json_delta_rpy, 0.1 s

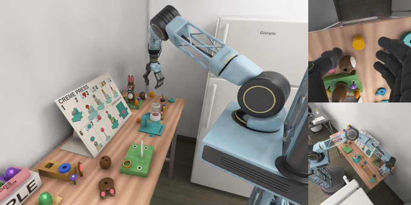R 800 -404 109, 0 -1 -100, -99 -10 0, 70, tips 0 -48 176, 30 45 178, 0 45 178, -30 45 178. Base. Camera 54 672 603, 50 -74 -45, -82 -57 3

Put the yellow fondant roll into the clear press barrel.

{"arm": {"position": {"x": 0.5, "y": 0.7, "z": -12.8}, "grip": 0.40}}
